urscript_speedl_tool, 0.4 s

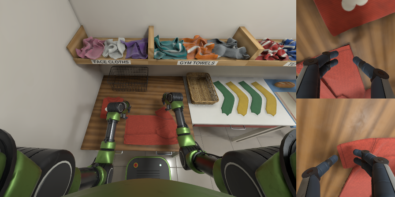R 148 836 461, 0 100 0, 41 0 -91, 37, tips 0 -28 146, 12 27 147, -12 27 147. L -170 835 385, 0 100 0, 44 0 90, 35, tips 0 27 145, 12 -26 147, -12 -26 147. Base. Head 0 57. Camera 1680, 0 84 54, 100 0 0

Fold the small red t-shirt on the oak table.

speedl(in_tool([-0.010, -0.002, 0.073, 0.00, 0.00, 0.17]), a=5) # right
rq_move(175) # right
set_thumb([0.000, 0.000, 0.000]) # right
set_index([0.000, 0.000, 0.000]) # right
set_middle([0.000, 0.000, 0.000]) # right
speedl(in_tool([-0.009, 0.003, 0.072, -0.01, 0.00, -0.20]), a=5) # left
rq_move(193) # left
set_thumb([0.000, 0.005, 0.002]) # left
set_index([0.000, -0.003, 0.001]) # left
set_middle([0.000, -0.003, 0.001]) # left
set_base([0.000, 0.000, 0.000])
set_head([0.00, 0.00])
